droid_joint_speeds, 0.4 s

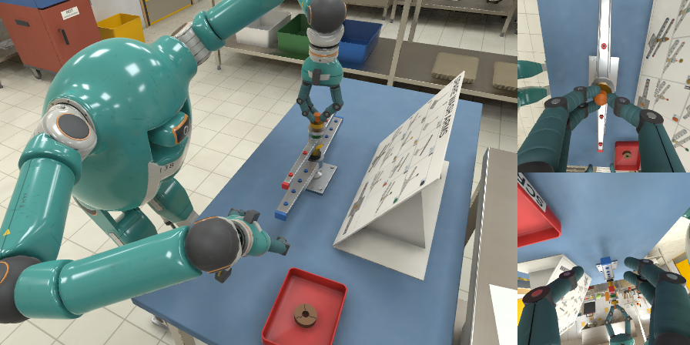R joints 71 75 -31 97 123 -79 -136, 504 -193 112, -4 72 -70, -99 8 15, 58, tips 0 -38 146, 12 37 146, -12 37 147. L joints 145 57 -99 90 -59 90 57, 507 117 199, -1 6 -100, 100 -3 -1, 6, tips 0 11 145, 12 -12 146, -12 -11 146. Torso joints 398. Base. Camera 716 -601 663, -35 67 -66, 90 44 -4

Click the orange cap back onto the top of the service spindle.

[0.00, 0.00, 0.00, -0.01, 0.00, 0.00, 0.00, 0.54, 0.000, 0.000, 0.000, 0.000, 0.000, 0.000, 0.000, 0.000, 0.000, -0.03, 0.00, -0.01, 0.02, -0.02, -0.03, 0.01, 1.00, 0.000, 0.000, 0.000, 0.000, 0.000, 0.000, 0.000, 0.000, 0.000, 0.000, 0.000, 0.000, 0.000]
